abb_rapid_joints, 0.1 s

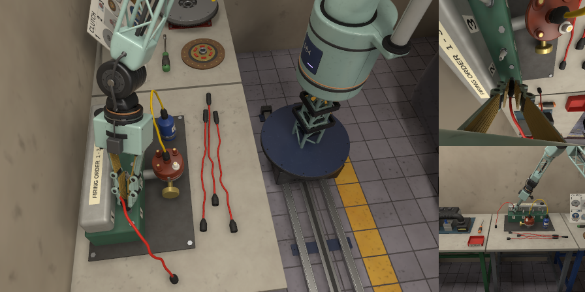R joints -17 52 94 -124 -21 89, 917 385 157, 25 40 -88, -84 54 0, 16. Torso joints 222. Base. Camera 809 826 991, -19 -51 -84, -94 34 0
MoveAbsJ [-17.5,51.8,93.8,-124.0,-21.3,89.4], vmax, fine, tool0;
g_MoveTo 15.9;
Set_torso [221.7];
Set_base [0.0,0.0,0.0];

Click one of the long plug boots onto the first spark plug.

MoveAbsJ [-17.9,53.2,93.0,-126.4,-20.6,92.0], vmax, fine, tool0;
g_MoveTo 0.3;
Set_torso [220.8];
Set_base [0.1,0.2,0.0];
